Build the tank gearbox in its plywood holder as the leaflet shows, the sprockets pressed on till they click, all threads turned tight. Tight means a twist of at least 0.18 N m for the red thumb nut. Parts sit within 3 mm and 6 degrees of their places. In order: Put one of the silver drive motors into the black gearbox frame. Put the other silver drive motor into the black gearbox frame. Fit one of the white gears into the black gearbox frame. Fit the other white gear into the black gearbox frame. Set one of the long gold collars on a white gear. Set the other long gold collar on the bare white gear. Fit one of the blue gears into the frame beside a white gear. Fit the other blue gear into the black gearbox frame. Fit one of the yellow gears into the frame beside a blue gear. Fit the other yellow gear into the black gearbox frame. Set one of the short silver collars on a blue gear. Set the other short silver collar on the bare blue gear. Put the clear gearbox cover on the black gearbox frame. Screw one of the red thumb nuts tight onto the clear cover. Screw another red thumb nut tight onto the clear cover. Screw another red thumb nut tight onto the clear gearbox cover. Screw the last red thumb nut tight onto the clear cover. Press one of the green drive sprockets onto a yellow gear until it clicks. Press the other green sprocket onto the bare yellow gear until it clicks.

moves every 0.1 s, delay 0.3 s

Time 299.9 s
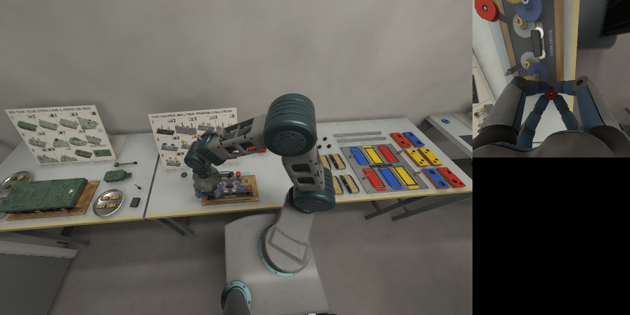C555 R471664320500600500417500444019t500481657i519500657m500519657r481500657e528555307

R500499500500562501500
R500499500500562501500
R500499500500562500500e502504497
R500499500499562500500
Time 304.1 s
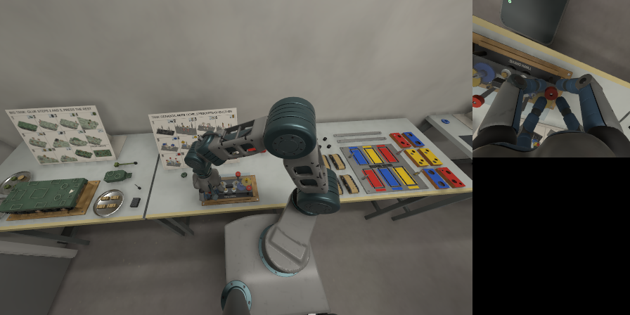C555 R472664320500600499400500508032t500475657i525500657m500526657r474500657e528557307

R501500500500438500500
R500500500500438500500
R500500500500438500500e500500500
R500500500500438500500i499500500m500499500r501500500
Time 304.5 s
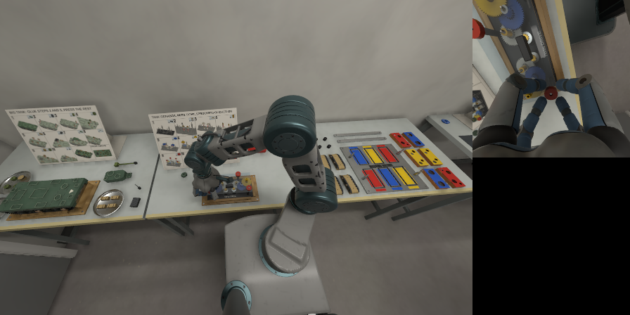C555 R471664320500600500431500427032t500475657i525500657m500526657r474500657e527555307

R500499500500438500500t500503499i495500498m500495498r506500498
R500500500500438500500t500504500i496500500m500496500r505500500
R500500500500438501500i496500500m500496500
R501500500500447501500t500503501i497500501m500497501r503500501
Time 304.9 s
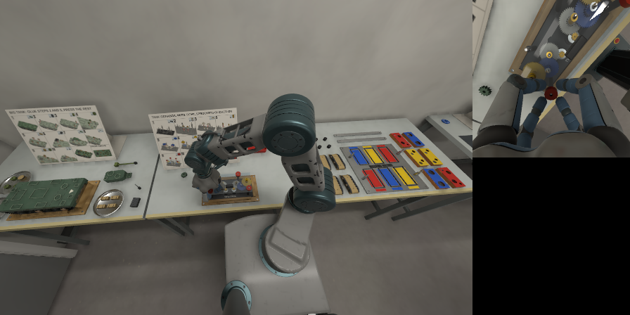C555 R471664320500600499514499401032t500475657i525500657m500525657r475500657e527555308

R500500500501488500500t500504501i496500501m500496501r504500501
R500500500500533500500t500499500i496500500m500496500r500500499e502503498
R500500500500557500500t500501499i498500499m500498499r503500498
R501500500500562500500t500504497i493500496m500493496r507500496
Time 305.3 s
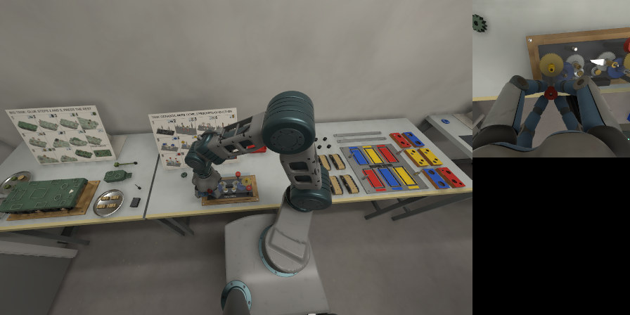C555 R471664320500600499579500439023t500479658i521500657m500521657r479500658e526554308

R499500500500563500500t500508496i490500494m500490494r513500494
R499500500500563500500t500508496i489500494m500489494r514500494
R500499500500562500500t500507497
R500499500500562500500m500490495e503505497
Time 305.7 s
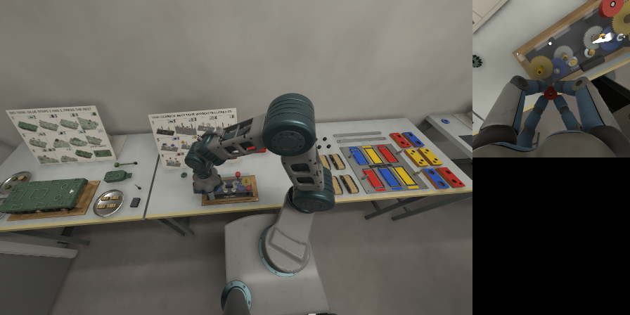C555 R472664320500600500513500401021t500480657i519500657m500519657r480500657e527555307

R500499500499562500500
R500499500499563500500
R500499501500563500500
R500499501500562500500
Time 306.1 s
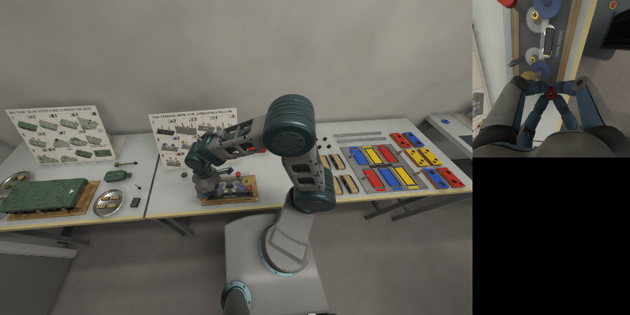C555 R471664320500600500430500428019t500480656i519500657m500519657r481500657e528556307

R501499500500562500500
R501500500499562500500
R500499500499562500500
R500499500500562500500e503504497
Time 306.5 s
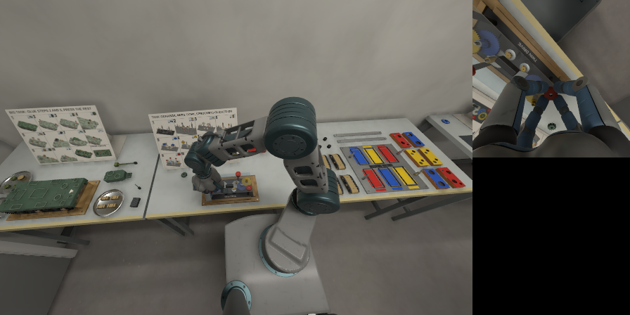C555 R471664320500600500400500510019t500480656i519500657m500519657r481500657e528556307

R500499500500562500500
R500499500500563500500
R500499500500563500500
R500499500500562500500
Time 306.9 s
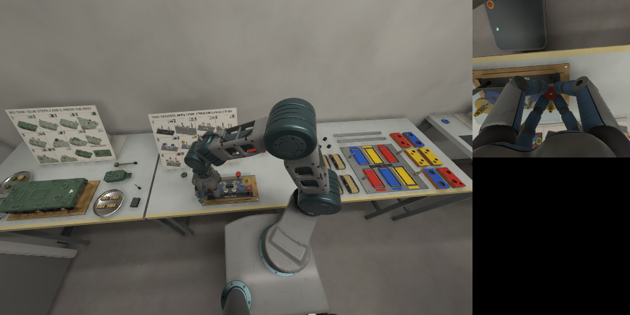C555 R471664320500600500445500584019t500480656i519500657m500519657r481500657e529558306

R500499499500562501500
R500499500500562501500e504504496
R500499500500562500500
R500499500500562500500t500505498i492500497m500493497r510500496
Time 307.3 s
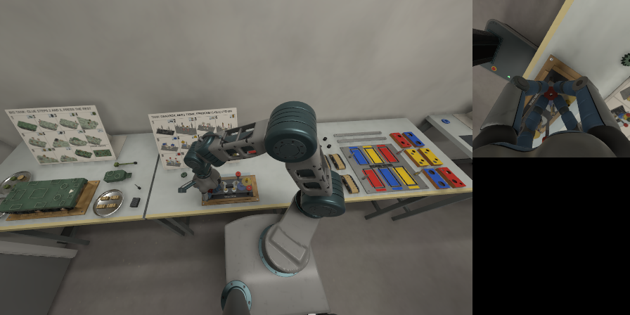C555 R471664320501600500521500598019t500480656i519500657m500519657r481500657e529558306

R500499500500562500500t500502500i497500499m500498499r503500499
R500499500500554500500t500499500i501500500m500501500r499500500
R500499500500513500500t500497500i503500500m500503500r497500500
R500499500500467500500t500496499i504500499m500503499r497500499
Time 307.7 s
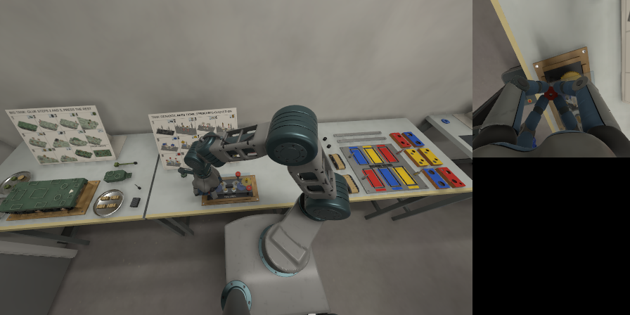C555 R471664320500600500594500535020t500480657i519500657m500519657r480500657e530560304

R500499500500443500500e500499500
R500500500500438500500t500499500i502500500
R501500499500438501500m500501500r499500500
R500501500500438501500t500500501i501500501m500502501r498500501
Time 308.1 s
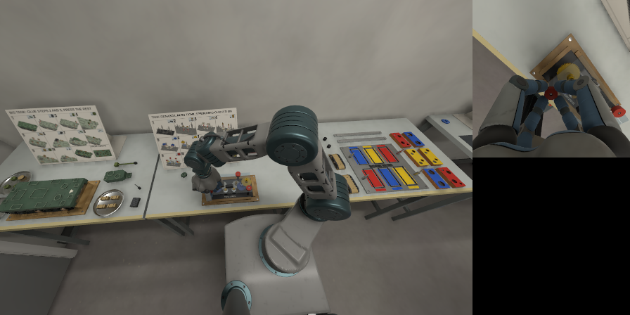C555 R471664320500600500594500535026t500477656i522500657m500522657r477500657e530559305

R500500500500438500500t500499501i502500501m500502501
R500500500500437500500m500502501
R500500500500438500500t500499500m500502501r499500500
R500500500501438500500i501500500e500500499
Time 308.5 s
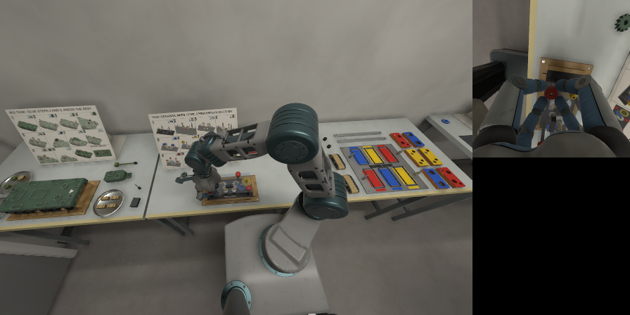C555 R471664320499600500531501595029t500476657i524500657m500523657r476500657e529558305

R500500500501438500500
R501500500500438500500
R500500501500438500500
R500500500500438500500
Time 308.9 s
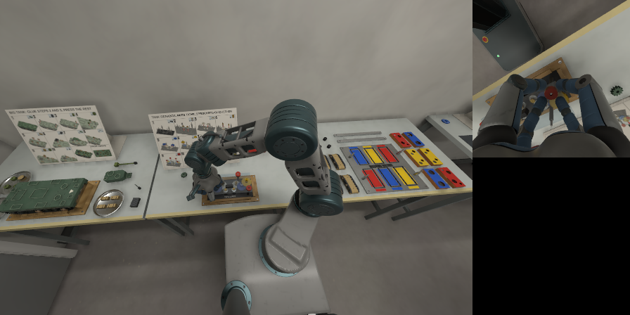C555 R471664320500600500445500584031t500475657i525500658m500525658r475500658e529557306

R500499500500438500500
R500500500500438500500
R500500500501438500500
R500500499501438500500e499500499
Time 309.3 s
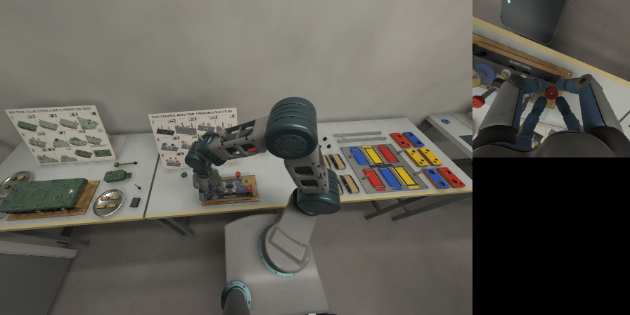C555 R471664320500600500400500509032t500475657i526500658m500525658r475500658e528556307

R500500499500437500500
R500500500500437500500
R499500501500438500500
R500500500501438500500i499500500m500499500r501500500
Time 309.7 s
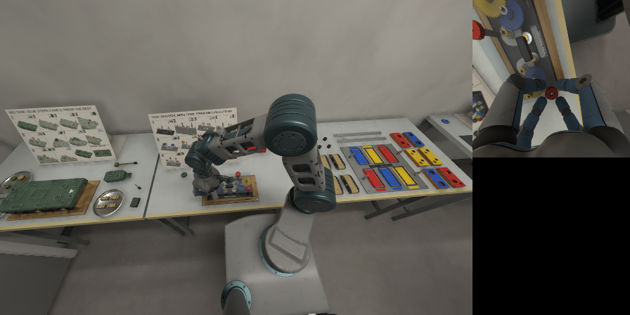C555 R471664320500600500423500436032t500475657i526500658m500525658r475500658e528555307

R500500500501438500500t500503499i494500498m500494498r506500498
R500500500500438500500t500504500i495500500m500495500r505500500e502500499
R500500500500438500500i495500500m500495500
R501499500500442500500t500503501i502500501m500501501r503500501
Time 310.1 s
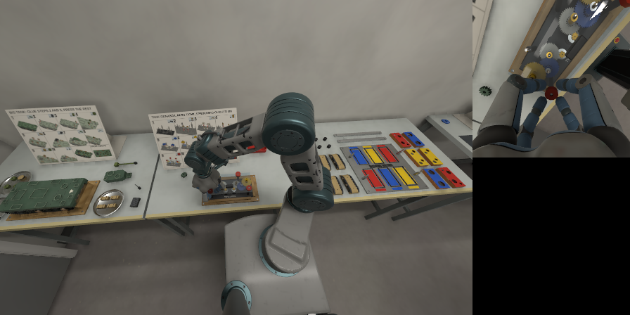C555 R471664320500600500514500401031t500475657i525500657m500525658r475500657e527554308

R500500500500463500500t500504500i502500500m500502500r499500500
R500500500500486500500t500505500
Rt500505500
Rt500502498i495500498m500494498r506500498
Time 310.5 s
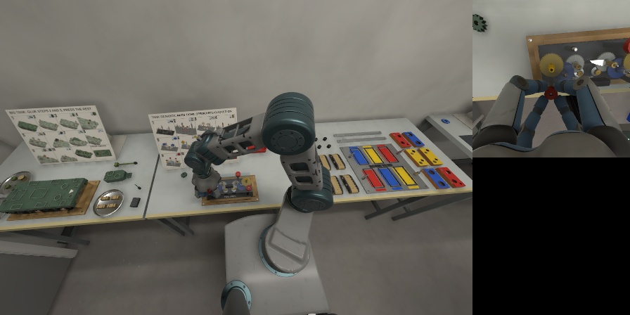C555 R471664320500600500583500444024t500479658i522500658m500522658r479500658e527554308

R501500500500500500500t500505496i490500496m500489496r511500496
Rt500507495i487500494m500486494r514500494
Ri490500496m500489495r512500495
Rt500507497
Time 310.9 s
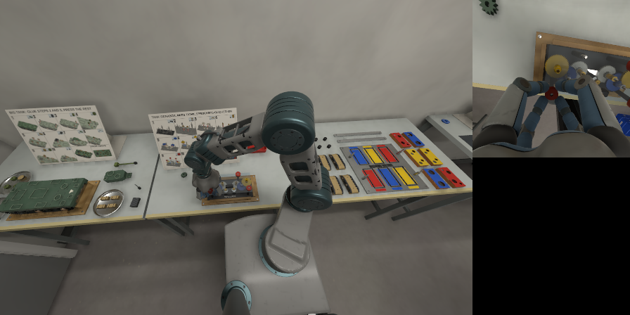C555 R471664320500600500586500448022t500481658i523500657m500523657r479500657e527554308

hold
R500499500500513500500
R500500500500537500500
R500500500500555500500
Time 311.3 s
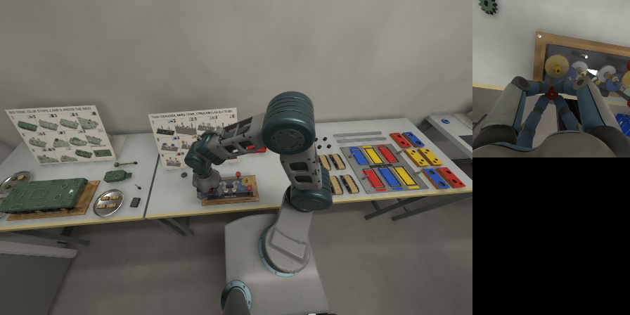C555 R471664320500600500586500448020t500482657i519500656m500520657r481500657e527554308

R500499500500561500500
R500499500500561500500e502503498
R500499500500561500500
R500500499500562500500
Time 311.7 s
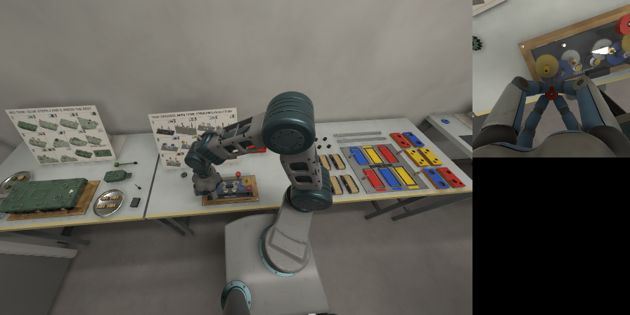C555 R471664320500600500545500411019t500482657i520500656m500520657r481500657e527554308

R500500500500562500500
R500499500500562500500
R500499500500562500500t500506498i490499496r511499495
R500499500499562500500i490499496r511499495e503504498
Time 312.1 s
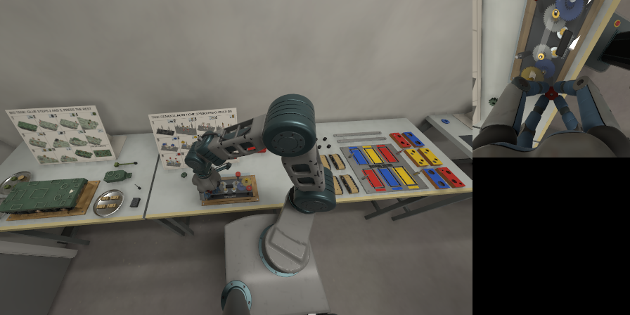C555 R471664320500600500449500414019t500482657i520500656m500520657r481500657e528555307

R500499500499562500500i490498495r511498494
R500499500500561500500t500506497i490498495r511498495
R499500500500561500500i490498495m500489495r511498495
R499500500500562500500i491498495r511498494
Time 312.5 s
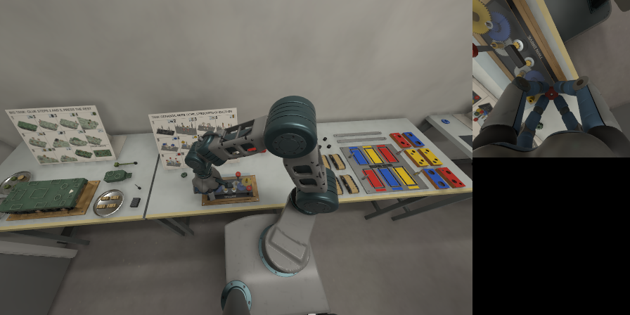C555 R472664320500600500403500475020t500481657i520500657m500520657r481500657e528556307

R500499500500562500500i491498495r511498494
R500499500500562500500i491498495r512498494e503504497
R500499501500562500500i491498496r511498495
R500499500500562501500i491498496r511498495
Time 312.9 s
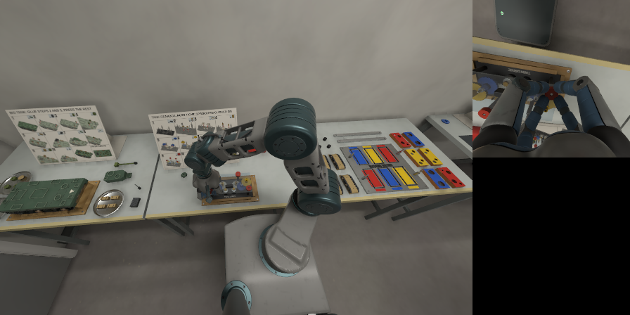C555 R471664320500600500426500568019t500481657i519500656m500520657r481500657e528557306

R500499500499561501500i490498496r511498495
R500499500500561500500i490498496r512498495
R500499500500562500500i490498496r512497495
R500500500500562500500i490497495r512497494e503504496
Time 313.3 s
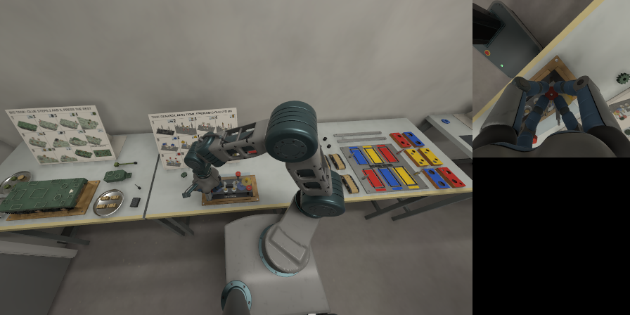C555 R471664320500600500506500600019t500482657i520500656m500520657r481500657e529558305

R500499500500562500500i490497495r512497494
R501499500500562500500t500503499i495499498m500495498r506499498
R500500500500561500500t500499500i500500501m500499500r500500501
R500499500500535500500t500498500i502500500m500502500r498500500
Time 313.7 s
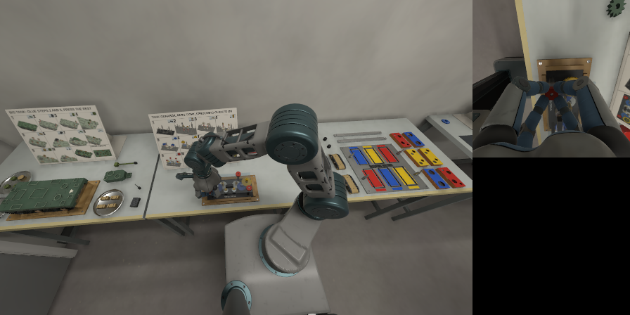C555 R471664320500600500582500558019t500482657i519500656m500520657r481500657e529559305

R501499500500488500500t500496500i504500500m500504500r496500500
R500500500500452500500i504500499r496500499
R500500500500439500500t500497500e499499501
R500500500500437500500t500498500i501500500r498500500
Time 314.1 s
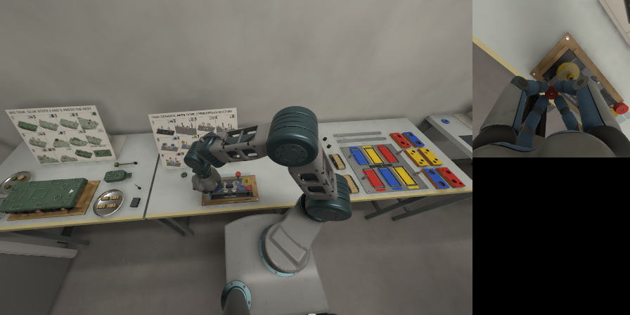C555 R471664320500600500599500511023t500479657i521500657m500522657r479500658e530560304

R500500500500438501500t500498500i501500501m500501500r498500500
R500500500500438500500t500498500
R500500500500438500500m500501500
R500500500500438500500i501500500
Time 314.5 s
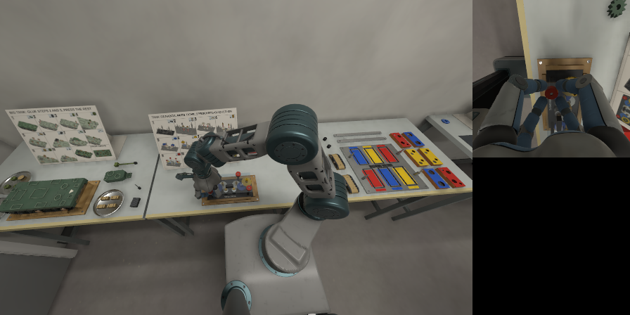C555 R471664320500600500547500588030t500476657i524500657m500525657r476500657e529558305

R500500500500438500500e499499501
R500500500500438500500
R501500500500438500500
R500500500500437500500
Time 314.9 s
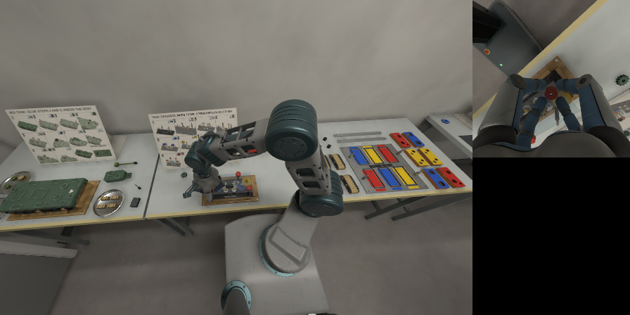C555 R471664320500600500461500592032t500474657i526500657m500525657r475500657e529557306

R499500500500437500500
R500500500501438500500e500500499
R500500500501438500500
R501500500500438500500
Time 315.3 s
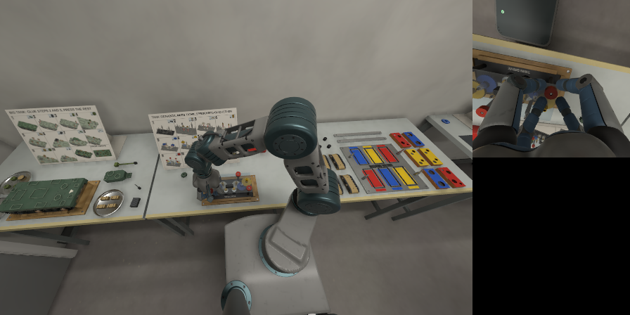C555 R471664320500600499403500526032t500474657i526500657m500525657r475500657e528556307

R500500500500438500500
R500500500500438500500
R500499499501438500500
R500499500501438500500
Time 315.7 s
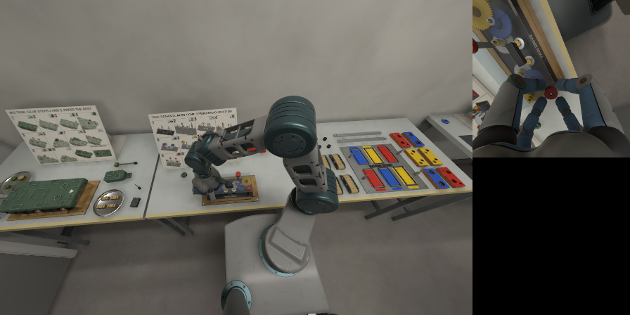C555 R471664320500600499419499441032t500474657i526500657m500525657r475500657e528556307

R500500500500438500500e500501500
R500500500500438500500t500501499i497500499m500497499r503500499
R500500500500438500500t500505498i493500497m500493497r507500497
R500500500500438500500t500504500i496500500m500496500r504500500
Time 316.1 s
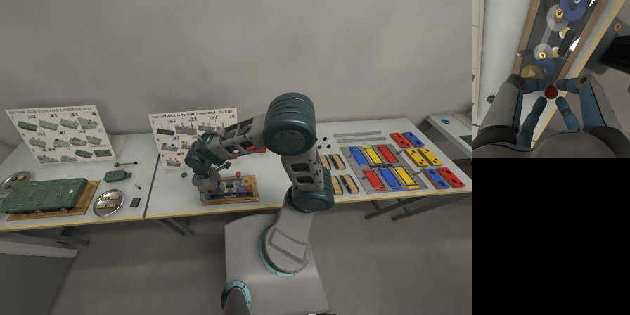C555 R471664320500600500485500401032t500474657i526500657m500525657r475500657e527555308

R500500500500438500500t500502501
Rt500502502i504500502m500504502r501500502
R500500500500512500500t500503501i504500501r503500501
R500500500500548500500t500505500r504500500
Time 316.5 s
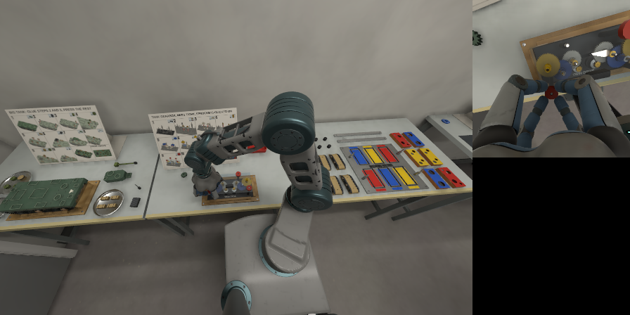C555 R471664320500600499576499435024t500478657i522500657m500521657r479500656e527554308

R500500500500561500500t500503500r505500500e503503498
R501500500500563500500t500503499i497500499m500497499r503500499
R502500500500563500500t500505497i491500497m500491497r507500497
R501500500500562499500t500508496i487500495m500487495r511500494
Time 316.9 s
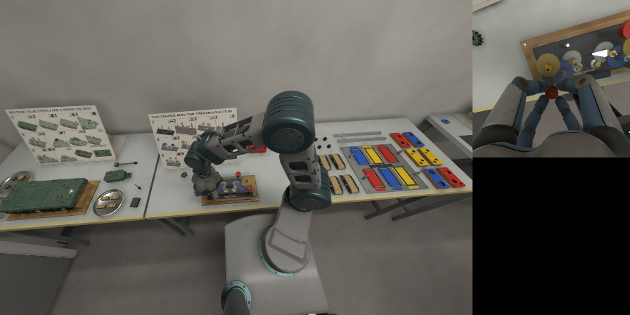C555 R471664320500600500540500408025t500481658i526500658m500525658r481500658e527554308

R501500500500562499500m500489495r512500493
R501500499500562500500t500508496
R501500499500563500500m500491496r511500494e503503497
R500499499499562500500
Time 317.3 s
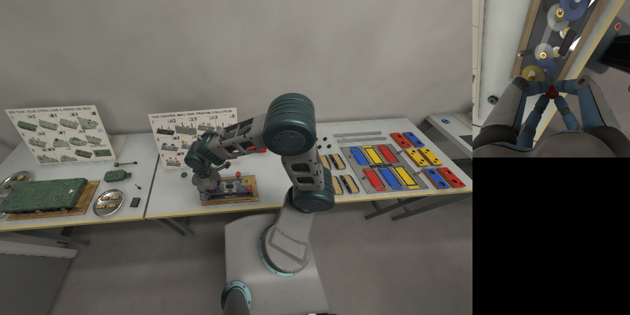C555 R471664320500600500453500412020t500481657i522500657m500521657r482500657e527555307

R500499499499562500500
R500499499500562500500
R499499499500562500500
R499499499500562500500
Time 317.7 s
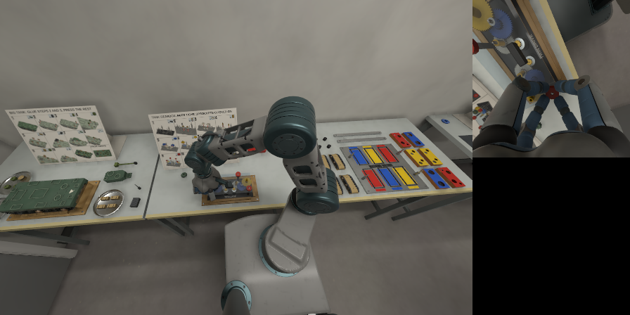C555 R471664320500600500402500482020t500482657i522500657m500521656r482500657e528556307

R499499500500562500500e503504497
R499499500500562501500
R499499500500563501500
R498499500500563500500
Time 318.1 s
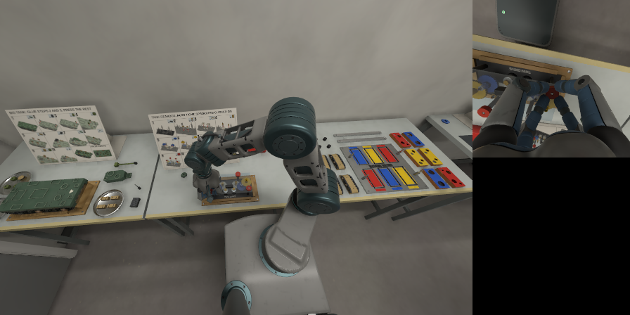C555 R472664320501600500425501566020t500482657i522500657m500521656r482500657e528557306

R498499500500562500500
R499499501500562501500
R499499501500562501500e503504497
R499499501500563500500
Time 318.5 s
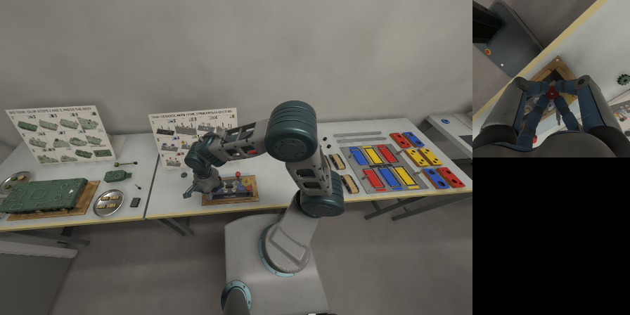C555 R472664320501600500505500600020t500482657i521500656m500521656r482500657e529558306

R499499501500563500500i491499496m499491496r511499495
R499499501500563500500i490499496m499491496r511499495
R500499501500563500500t500507497i490499496m499491496r511499495
R500500501500549500500i490499495m499491496r511499495e502504497
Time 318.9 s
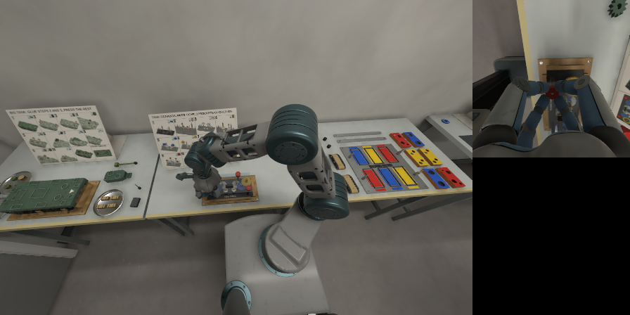C555 R471664320500600500581500559020t500482657i522500657m500521657r482500657e529559305

R501500501500525500500i489499494m499490495r509499495
Ri490499495m499490495r510499495
R501500501500501500500i491499496m499491496r509499495
Ri491499496m499491496r509499495
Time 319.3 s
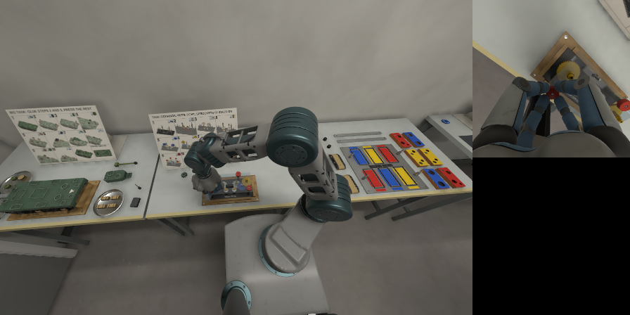C555 R471664320500600500600500498019t500482657i521500656m500521656r483500657e530560304

Rt500505498i493499497m499493497r507499497
R501499501500499500500t500502499i498500499m500498499r503500499
R501499501500493500500t500499500i501500500m500501500r499500500
R501499501500474500500t500497500i503500500m500503500r497500500
R500500501500455500500t500497500i503500500m500503500
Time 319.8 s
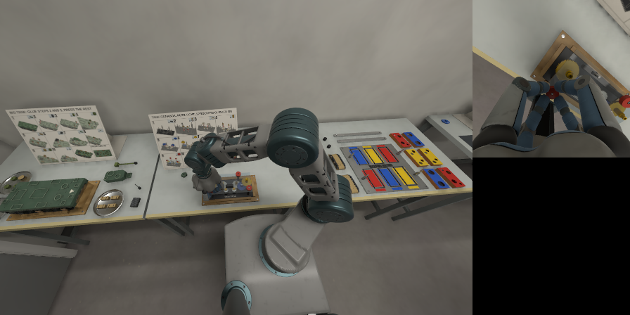C555 R471664320500600500600500496020t500482657i521500656m500521656r483500657e530560304

R500500500501444500500i502500500
R500500500501446500500i498500501m500497501
R500500500500464500500m500497501r500500501
R500500500500485500500r499500500
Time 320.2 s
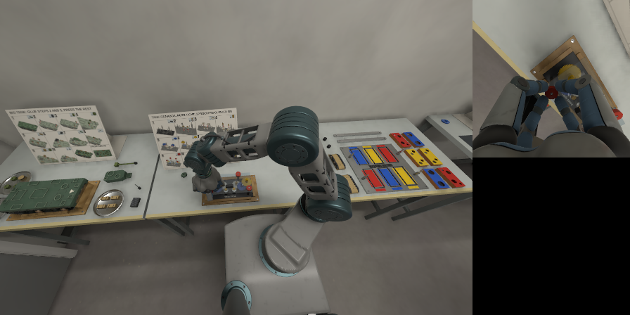C555 R471664320500600499592501540026t500479657i524500656m500523656r478500657e530559305

Ri496500500m500496500
R500500499500503500500i496500500m500495500
R500500500500512500500i496500500m500499500
R500500500500519500500i499500500m500498499
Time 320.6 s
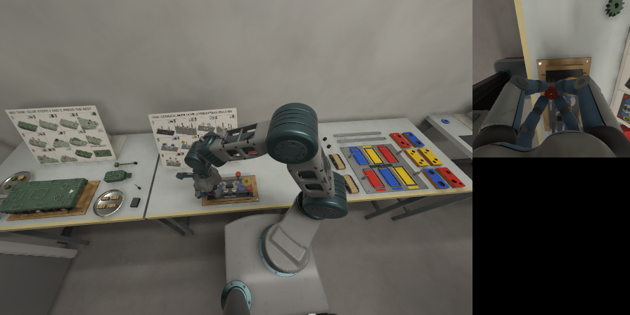C555 R471664320500600500567500574024t500478657i522500657m500521657r478500658e529558305

R500500499500523500500t500505498i493500497m500491496r508500497e500504498
R500500500500523500500t500510495i486500492m500483491r516500492
R501500500500515500500t500513494i481500489m500479489r520500490
hold
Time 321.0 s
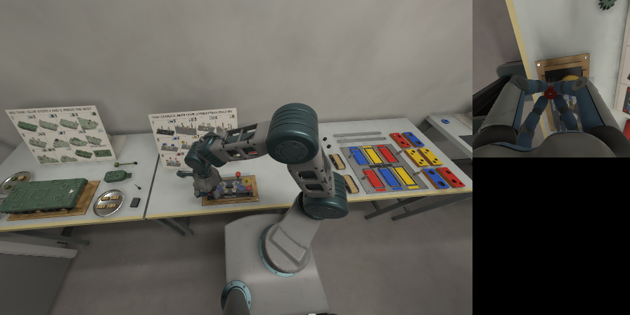C555 R471664320500600500579500561023t500478657i519500658m500520658r478500657e530559305

R500499499m500480489
hold
hold
hold
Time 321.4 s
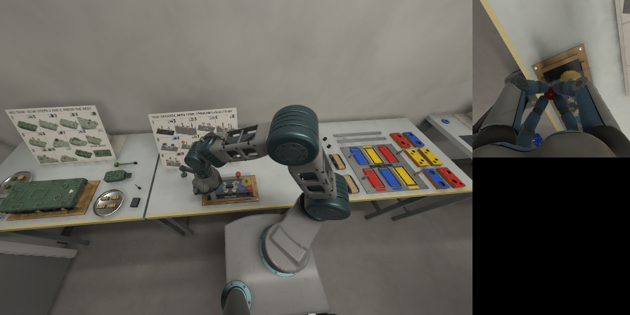C555 R471664320500600500589500546019t500480656i518500656m500519657r479500656e530559304

R500499500500511500500
R500499500499523500500
R500499499499528500500
R500499499500527500500
R500499499500517500500
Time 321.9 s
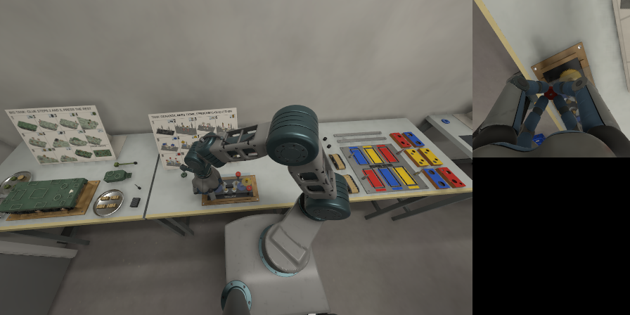C555 R471664320500600500595500533019t500480656i518500656m500519657r479500657e530559304

R500499499500507500500
R500499500
hold
hold
